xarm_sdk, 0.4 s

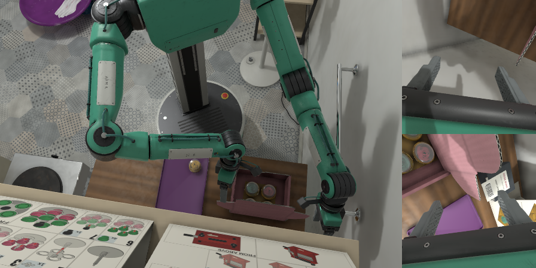R 646 -89 264, 39 -22 -89, 66 -61 44, 86. L 882 133 277, 44 -25 -86, -79 34 -50, 86. Base. Camera 870 -200 1380, -37 8 -92, 36 93 -6
right.set_servo_cartesian([646.0, -88.5, 264.4, 153.8, -5.4, 50.0])
right.set_gripper_position(667)
left.set_servo_cartesian([882.5, 133.0, 276.7, -149.7, -2.9, -115.1])
left.set_gripper_position(665)
base.move(0.0, 0.0, 0.0)

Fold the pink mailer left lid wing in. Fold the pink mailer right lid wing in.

right.set_servo_cartesian([695.0, -170.9, 272.8, 150.8, -3.0, 54.9])
left.set_servo_cartesian([882.6, 132.3, 276.6, -149.8, -2.8, -115.1])
